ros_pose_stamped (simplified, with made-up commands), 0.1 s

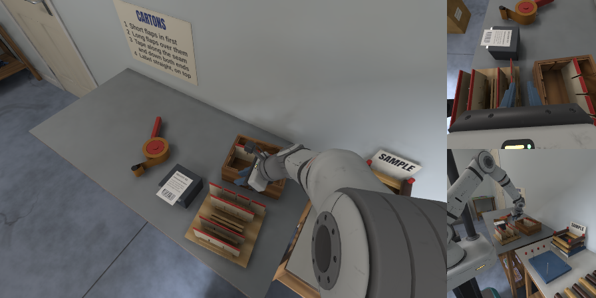R -176 563 160, -58 4 -82, 6 100 1, 24. Base. Head 111 53. Camera -103 219 786, -21 56 -80, 93 36 0
pose: {position: {x: -0.1761, y: 0.5626, z: 0.1600}, orientation: {x: -0.028, y: -0.952, z: -0.013, w: 0.303}}
gripper: {position: 0.0241}
base: {forward: 0.0000, left: 0.0000, turn_left: 0.000}
head: {pan: 1.937, tilt: 0.933}

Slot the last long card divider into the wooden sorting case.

pose: {position: {x: -0.1806, y: 0.5354, z: 0.1577}, orientation: {x: -0.029, y: -0.952, z: -0.007, w: 0.305}}
base: {forward: 0.0002, left: 0.0000, turn_left: 0.000}
